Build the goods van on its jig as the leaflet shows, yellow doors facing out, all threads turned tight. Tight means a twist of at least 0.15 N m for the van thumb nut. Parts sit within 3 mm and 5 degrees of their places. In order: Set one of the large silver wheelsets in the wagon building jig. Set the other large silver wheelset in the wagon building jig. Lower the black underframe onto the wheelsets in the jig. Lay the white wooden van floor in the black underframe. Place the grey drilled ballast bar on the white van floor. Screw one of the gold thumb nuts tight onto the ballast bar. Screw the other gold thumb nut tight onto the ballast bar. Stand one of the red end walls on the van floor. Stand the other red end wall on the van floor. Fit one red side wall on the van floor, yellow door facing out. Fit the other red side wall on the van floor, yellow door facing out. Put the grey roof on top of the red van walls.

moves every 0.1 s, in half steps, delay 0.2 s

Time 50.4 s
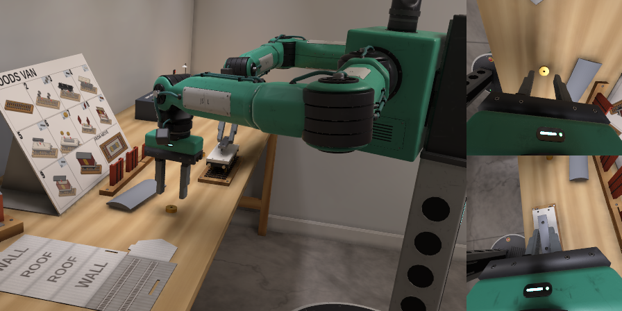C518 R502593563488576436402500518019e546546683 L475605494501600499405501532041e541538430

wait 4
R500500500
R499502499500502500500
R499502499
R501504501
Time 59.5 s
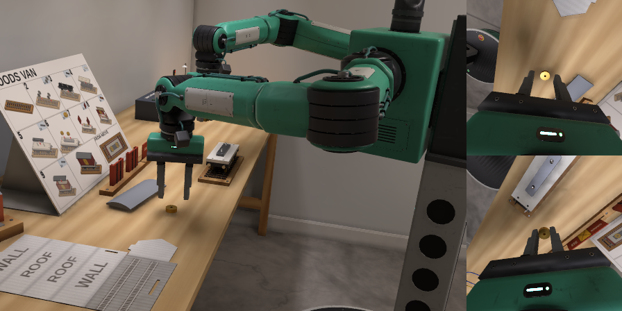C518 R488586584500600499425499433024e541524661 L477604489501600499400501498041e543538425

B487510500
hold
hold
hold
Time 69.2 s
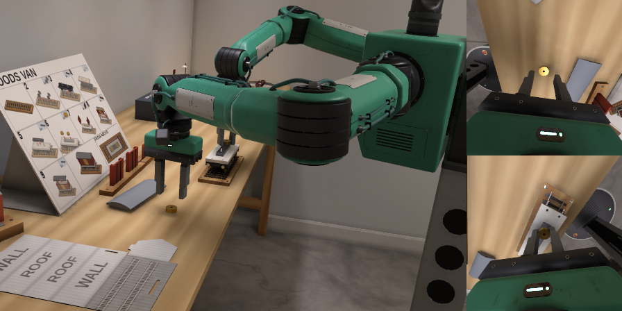C518 R503598572501600499596500527024e548520651 L475605494501600499405501532041e531540421

hold
R501498501500502500500
hold
hold
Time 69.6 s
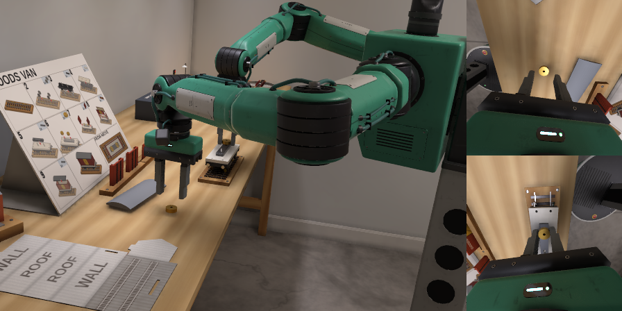C518 R503598572500600500600500495024e548519650 L475605494501600499405501532041e531540421

R503498500500484500510
R503498500500464500508
R504498501500434500500
R504498501500408500500
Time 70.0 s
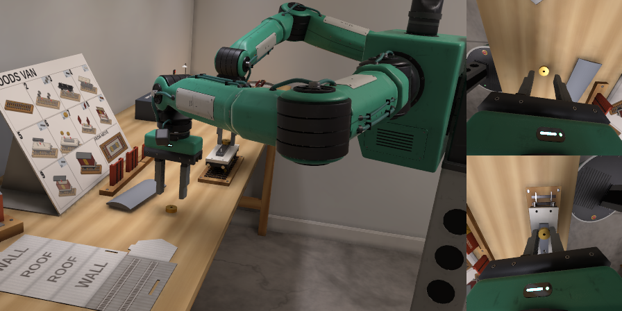C518 R502598571501600500600499504034e548519650 L475605494501600499405501532041e531540421

R503498500500396500500
R501498501497392500500
R503498503499392499500
R504498501500394500500
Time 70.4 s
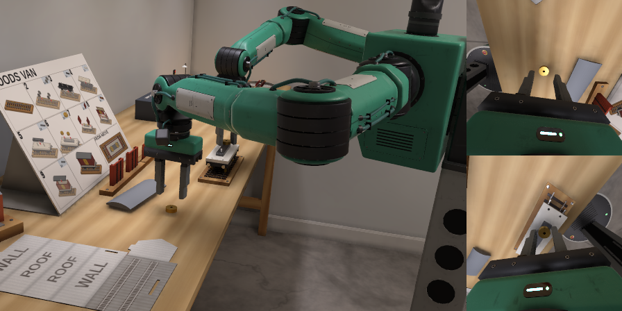C518 R502598571501600500574500567032e547523652 L475605494501600499405501532041e531540421

R503498500499394501500
R503498500499394501500
R503498500500394500500
R501500501500392500500
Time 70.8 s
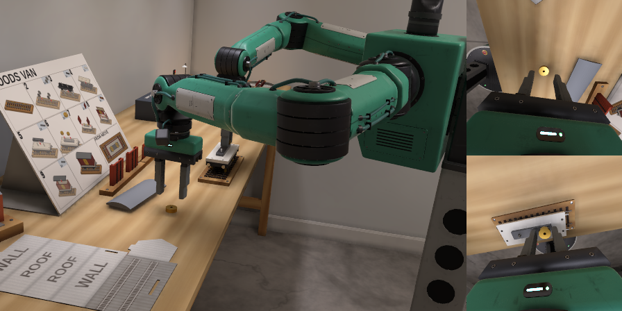C518 R503598572501600499501501600032e547527653 L475605494501600500405501532041e531540421

R501500501500394500500
R504498501499392501500
R503498500497394500500
R501498501500394500500
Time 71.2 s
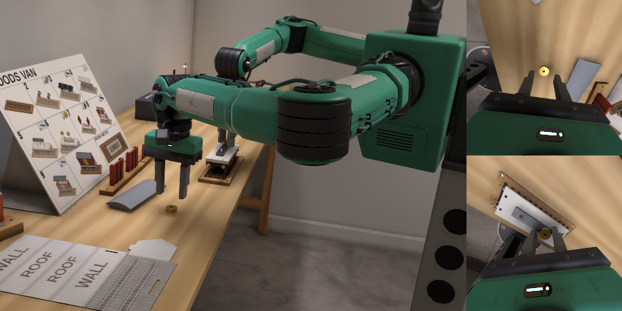C518 R502598572501600500427500569032e547530653 L475605494501600499405501532041e531540421

R501498501500392500500
R503498500500392500500
R504498501500394500500
R504498501500394500500
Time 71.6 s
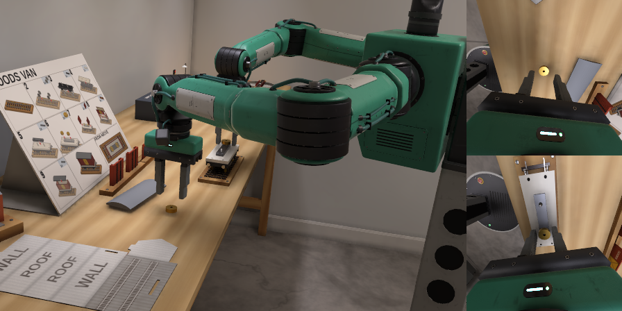C518 R502598572500600500400500504032e547532653 L475605494501600499405501532041e531540421

R501498501500392500500
R501498501499394499500
R503498500499394499500
R503498500500394500500e500504500
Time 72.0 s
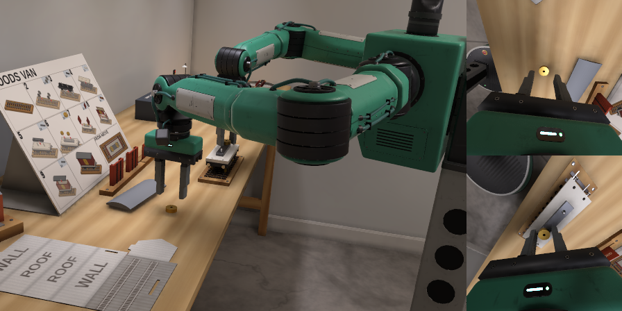C518 R502598572500600500437500422032e547534654 L475605494501600499405501532041e531540421

R503498500499392501500
R504498501500392500500
R504500501500394500500
R503498500500404500487
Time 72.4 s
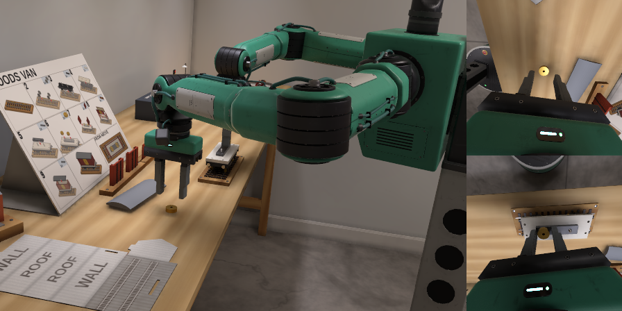C518 R502598572500600499514499401032e547535654 L475605494501600499405501532041e531540421

R501498501500456500500
R501498501500514500500
R503500500500562500500
R503500500500594500500
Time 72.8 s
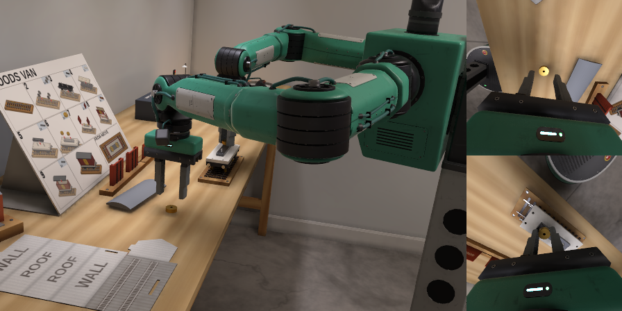C518 R503598572501600500559499419024e547536654 L475605494501600499405501532041e531540421

R503498500500606500500
R503498500501606501500
R503498500501606501500e500490497
R503498500500606500500
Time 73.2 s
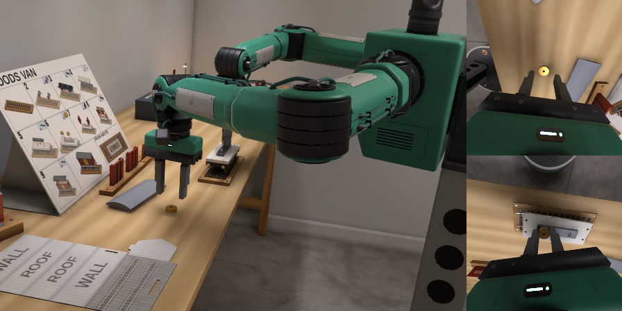C518 R502598572501600500492500400024e547535654 L475605494501600499405501532041e531540421

R503498500500608500500
R503498500500602500500
R503498500500576500500
R503498500501550501500
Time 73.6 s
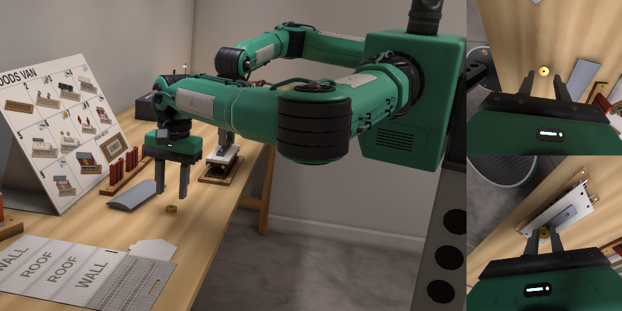C518 R502598572501600500422501437024e547533653 L475605494501600499405501532041e531540421

R503498500501538501500
R503498500499534501500
R503498500499534501500
R501498499500540500500
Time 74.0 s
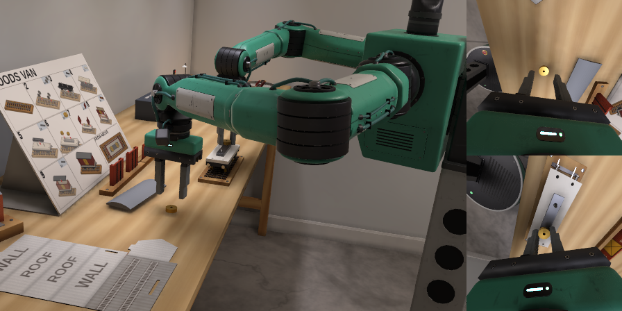C518 R503598572501600500404501472024e547532653 L475605494501600499405501532041e531540421

R501498499500566500500
R503498500500594500500e500490497
R503498500500604500500
R503498500501602501500
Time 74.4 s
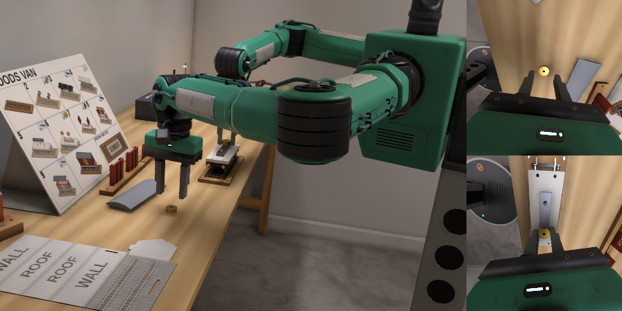C518 R502598572501600500401501516024e547531653 L475605494501600499405501532041e531540421

R503498500501578501500
R503498500500548500500
R503498500499538501500
R503498500500536503500
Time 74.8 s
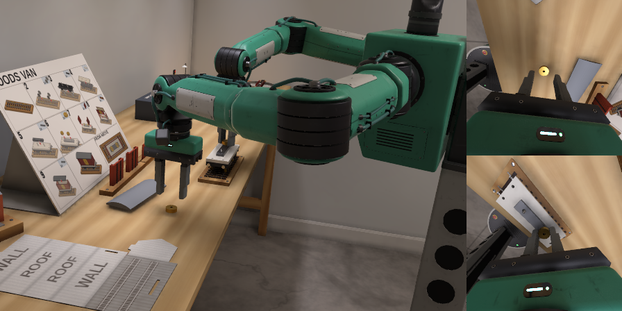C518 R503598572501600500432501573024e547529653 L475605494501600499405501532041e531540421

R503498500500534500500
R501498499500540500500
R503498500500566500500
R503498500500592500500
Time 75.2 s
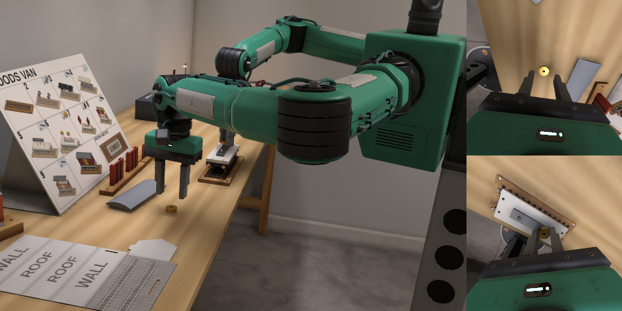C518 R503598572501600500455501589024e547528653 L475605494501600499405501532041e531540421

R503498500501604501500
R503498500501602501500e500482492
R503498500500576500500
R501498501500550500500
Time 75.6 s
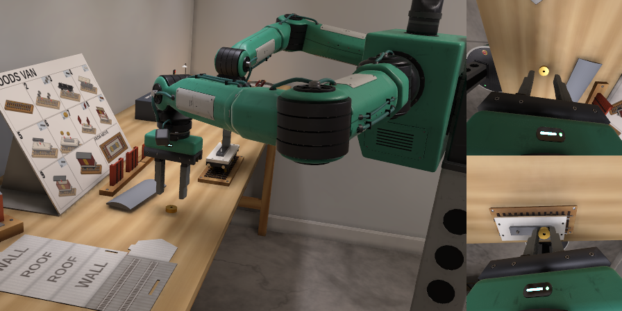C518 R503598572500600500523500597024e547525652 L475605494501600499405501532041e531540421

R501498501500538500500
R503498500500536500500
R503498500500534500500
R503498500500540500500
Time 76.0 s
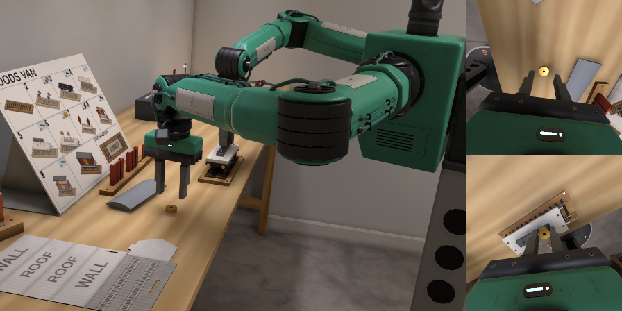C518 R502598572501600499559500581024e547524652 L475605494501600500405501532041e531540421

R503498500500566500500
R503498500500592500500
R503498500501604501500
R504496501501600501500
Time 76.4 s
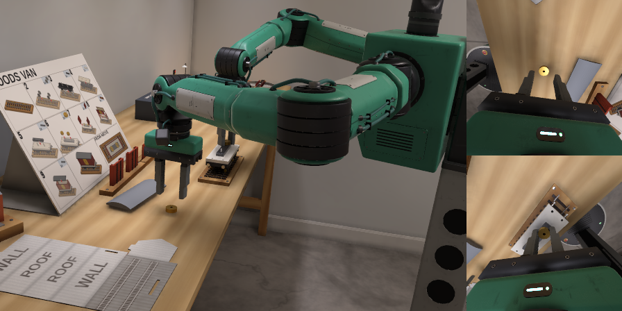C518 R502598572501600499583500556024e547523651 L475605494501600499405501532041e531540421

R503496500500562500500
R501498501500520500500
R501498501
hold
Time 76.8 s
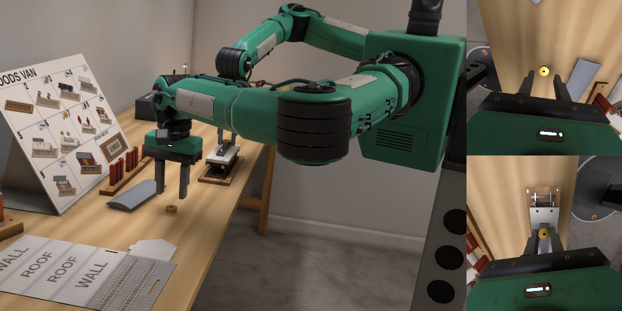C518 R503598571500600500600500493024e548519650 L475605494501600499405501532041e531540421

R503498500500498500510
R503498500500484500508
R503498503500466500500
R503498503500434500500
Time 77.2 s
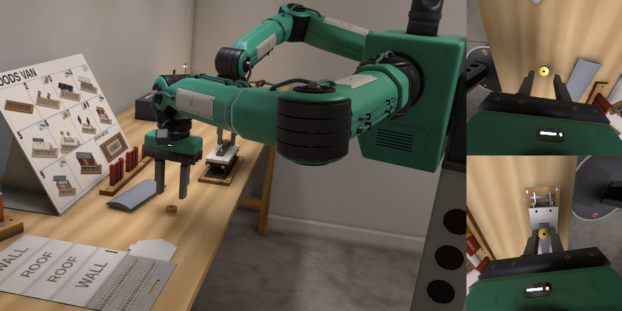C518 R502598571500600500600500495033e548520650 L475605494501600499405501532041e531540421

R503498500500406500500
R503498500499396499500
R501498501500394500500
R503498500499392501500
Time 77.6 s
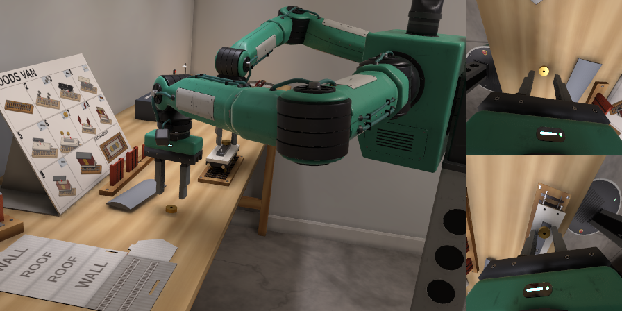C518 R502598571501600500587500549032e547523651 L475605494501600499405501532041e531540421

R504498501499392501500
R503498503500394500500
R503498500500392500500
R503498500500392500500
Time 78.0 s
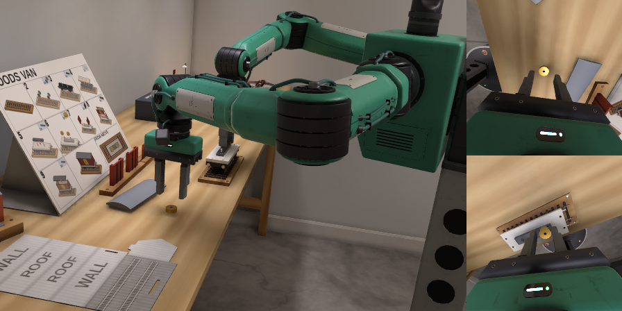C518 R503598572500600500523500597032e547527652 L475605494501600499405501532041e531540421

R503498503500392500500
R501498501499394499500
R503500500499394499500
R503500500499394501500
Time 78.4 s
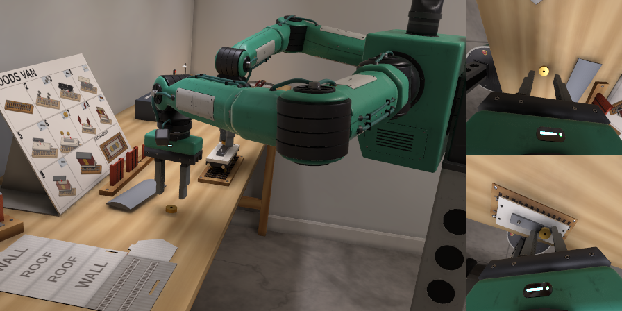C518 R502598572500600500453500588032e547529653 L475605494501600500405501532041e531540421

R504498501499394501500
R504498501500394500500
R503498500500392500500
R503498500500392500500
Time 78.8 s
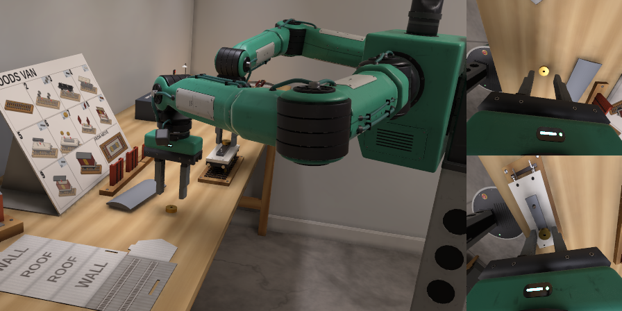C518 R503598572500600500401500515032e547532653 L475605494501600499405501532041e531540421

R501498501500392500500
R501498501499392499500
R501498501499394499500e500504500
R503498500500394500500
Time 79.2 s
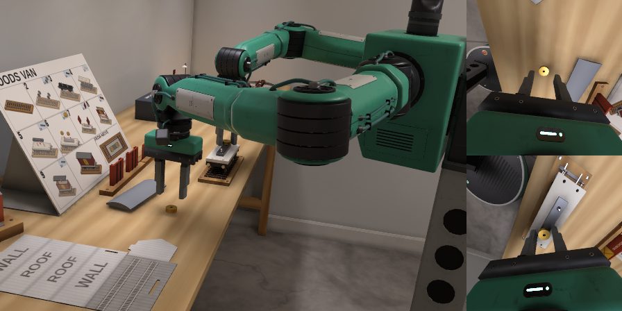C518 R502598572500600500422500437032e547534653 L475605494501600500405501532041e531540421

R504498501499394501500
R504498501500392500500
R503498500500392500500
R501498499500392500500
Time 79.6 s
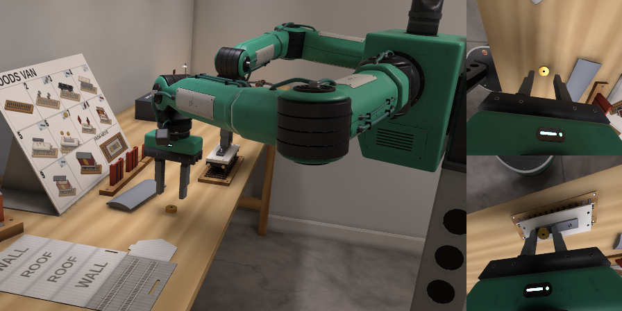C518 R503598572500600500493500400032e547535654 L475605494501600500405501532041e531540421

R501498501500404500487
R504498501500456500500
R504500501500514500500
R503500500500562500500
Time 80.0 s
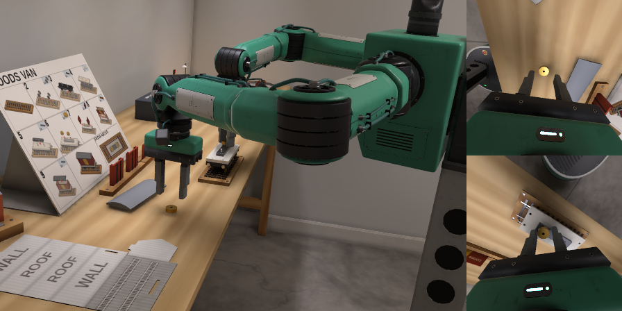C518 R502598572500600500561500421024e547536654 L475605494501600499405501532041e531540421

R501500501500594500500
R501500501500606500500
R501500501501608501500
R503500500501606501500
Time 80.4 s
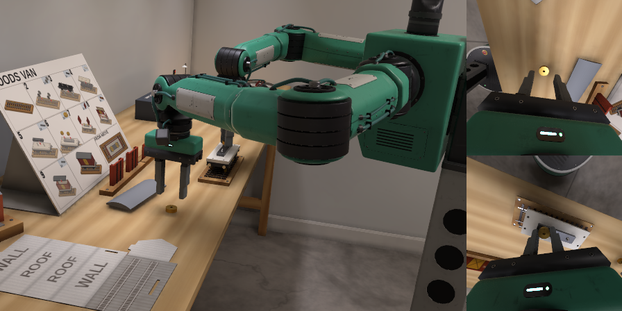C518 R503598572501600500514500401024e547535654 L475605494501600499405501532041e531540421

R503498500500606500500e500488497
R503498500500606500500
R503498500501604501500
R503498500500578503500
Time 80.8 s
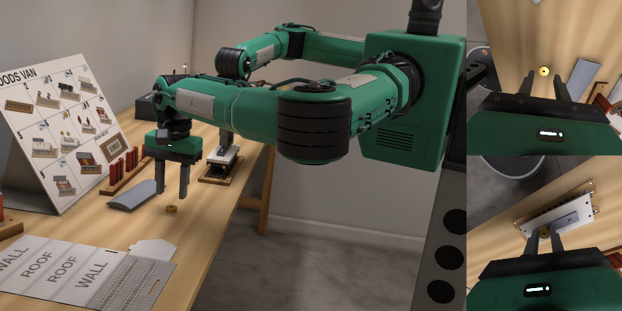C518 R503598572501600500437500423024e547533653 L475605494501600499405501532041e531541421

R503498500499550501500
R501498499500538500500
R501498499500536500500
R501498499499536501500
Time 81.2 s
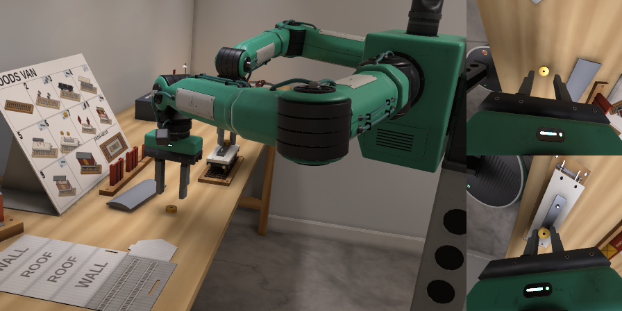C518 R503598572500600500407500462024e547532653 L475605494501600499405501532041e531540421

R503498500499540501500
R501498499500564500500
R501498499500592500500
R501498499499604501500
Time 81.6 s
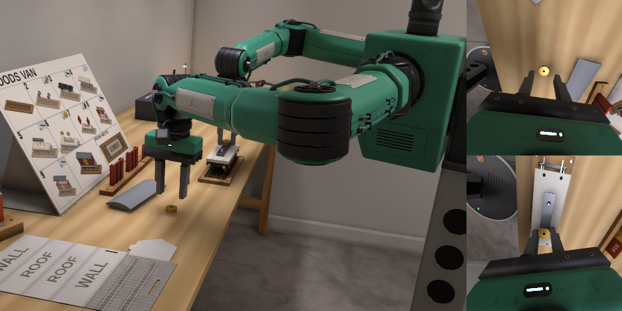C518 R503598572501600500400501498024e547531653 L475605494501600499405501532041e531540421

R503500500500606503500
R504498501501608501500
R503498500500608500500
R501498501500608500500
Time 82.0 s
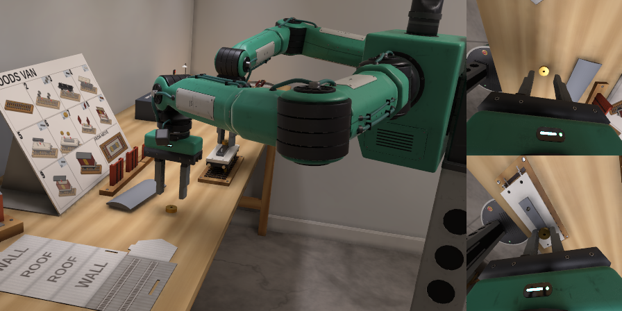C518 R503598572500600500428500569024e547529653 L475605494501600499405501532041e531540421

R501498501500608500500
R503498500501608501500
R503498500501602501500
R503498500500576500500
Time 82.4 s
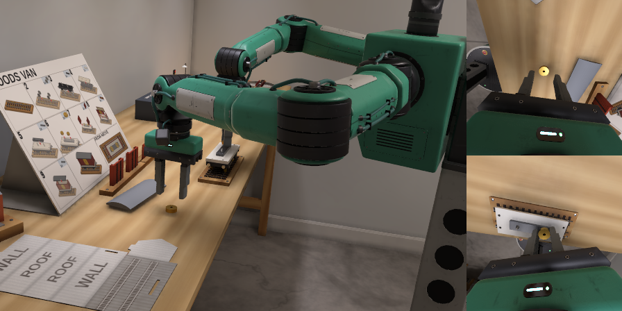C518 R502598572501600499503501600024e547527652 L475605494501600499405501532041e531540421

R503498500500550500500
R503498500500538500500e498490493
R503498500500534500500
R503498500500536500500
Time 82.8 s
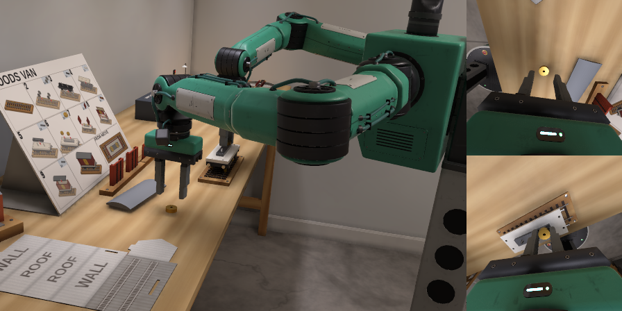C518 R503598572500600500550500586024e547526652 L475605494501600499405501532041e531540421

R503498500500540500500
R503498500500566500500
R503498500500594500500
R503498500500604500500
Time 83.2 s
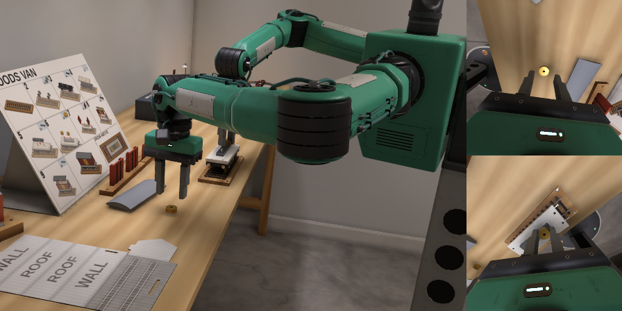C518 R503598572501600500573500569024e547524652 L475605494501600499405501532041e531540421

R501498499500598500500
R501498499501560501500
R503498500500520500500
hold
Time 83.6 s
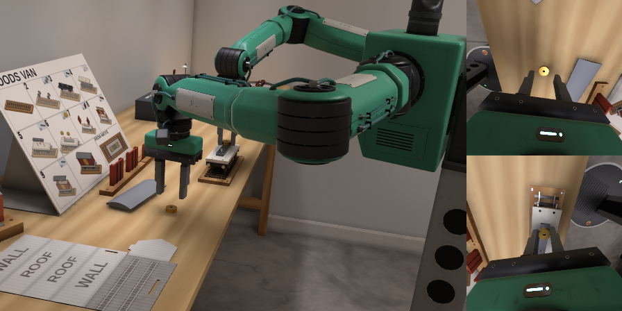C518 R502598572501600500600499496024e547520650 L475605494501600499405501532041e531540421

hold
R503498500500484500510
R503498500499464501508
R503498500499434501500
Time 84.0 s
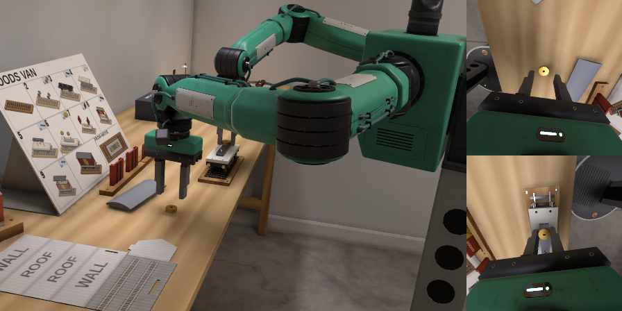C518 R503598572501600500600499494024e547520650 L475605494501600499405501532041e531540421

R501498501500406500500
R501498501500396500500
R504498501500394500500
R504498501500392500500
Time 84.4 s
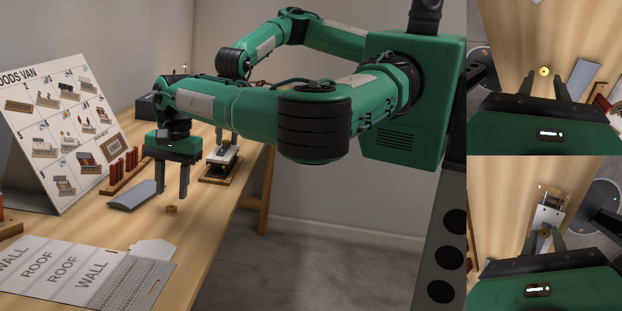C518 R502598572501600500587500549032e547524651 L475605494501600499405501532041e531540421

R503500500499392501500
R501500501499392501500
R501498501500392500500
R503498500500392500500
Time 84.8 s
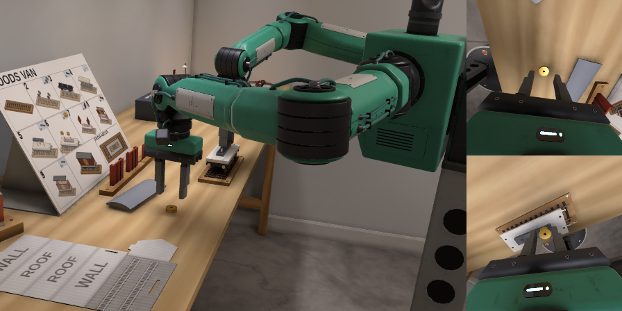C518 R503598571500600500523500597032e547527652 L475605494501600500405501532041e531540421

R504498501500392500500
R504498501500394500500
R501498501499394499500
R501498501499392499500
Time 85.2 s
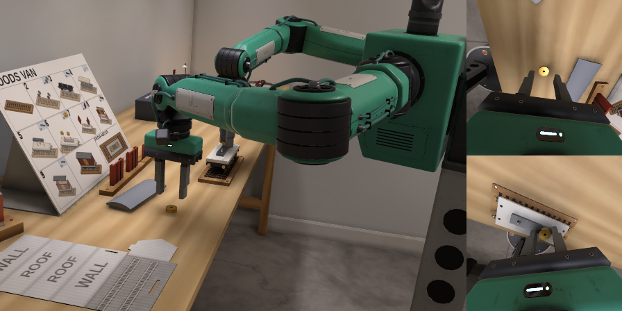C518 R503598572500600500444500583032e547530653 L475605494501600500405501532041e531540421

R501498501499392501500
R503498500499392501500
R504498501500394500500
R503498500500394500500
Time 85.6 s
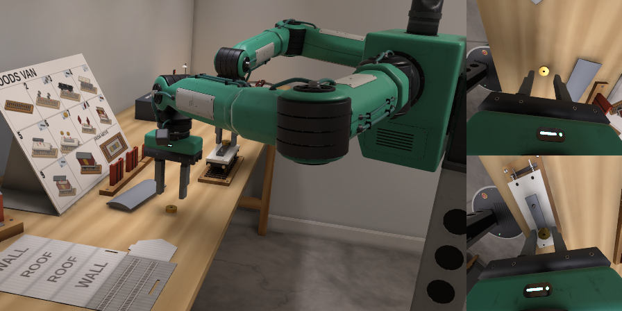C518 R502598572500600500403500525032e547532653 L475605494501600499405501532041e531540421

R503498500500392500500
R503498500500392500500
R503498503499394499500
R503500503499394499500
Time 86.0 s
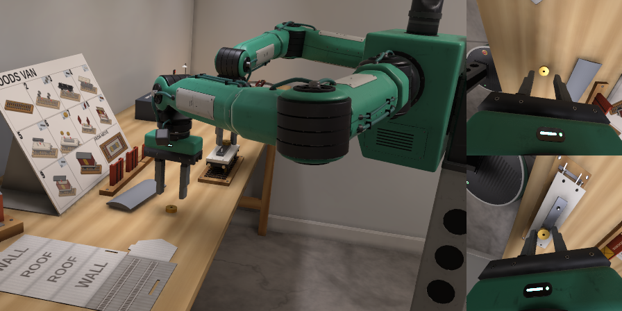C518 R502598571500600500422500437032e547534653 L475605494501600499405501532041e531540421

R503500500500394500500
R503498500500392500500
R503496500500392500500
R503498500499392501500
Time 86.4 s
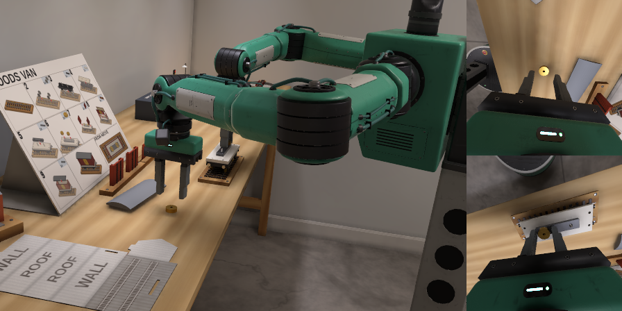C518 R503598572501600500493500400032e547535654 L475605494501600499405501532041e531540421

R503498500500402500487
R503498503500454500500
R501500501500514500500
R503500500500562500500
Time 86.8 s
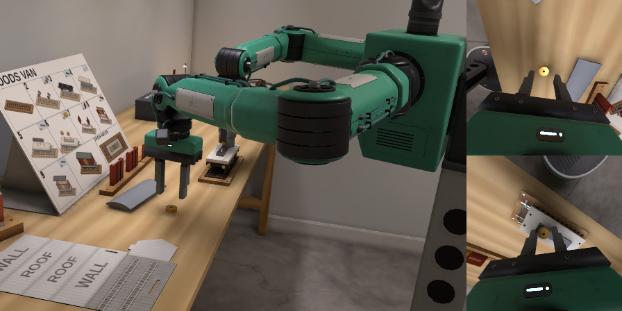C518 R502598572500600500562500421024e547536654 L475605494501600499405501532041e531540421

R503500500500594500500
R503500500500606500500e500488497
R503500500500604500500
R503500500500576500500
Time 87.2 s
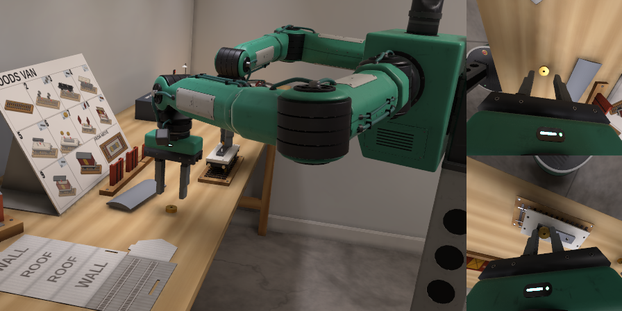C518 R502598572501600499514499401024e547535654 L475605494501600499405501532041e531540421

R503500500500548500500
R503500500500538500500
R503500500500536500500
R503500500501536501500
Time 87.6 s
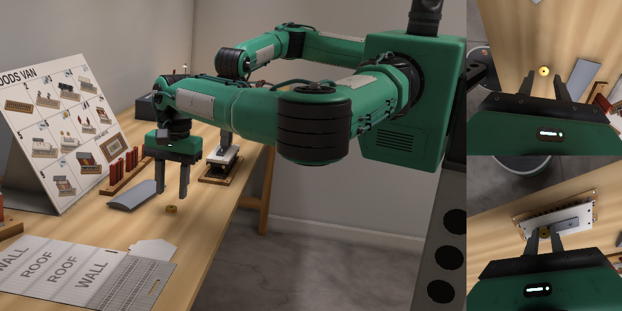C518 R502598572501600499462500408024e547534654 L475605494501600499405501532041e531541421

R503500500501534501500
R503498500500534500500
R503498500500534500500
R503498500500536500500
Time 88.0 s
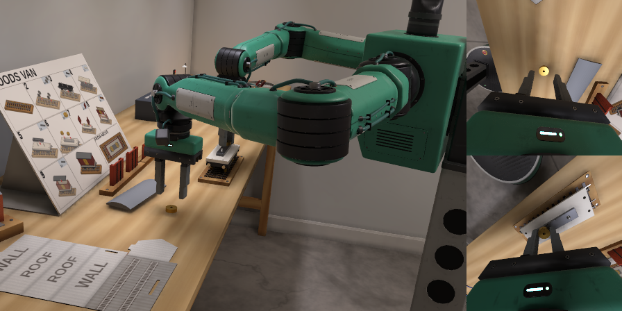C518 R502598572500600500438500421024e547533653 L475605494501600499405501532041e531541421

R503498500500536500500
R503498500500534500500
R503498500499540501500
R503498500499566501500
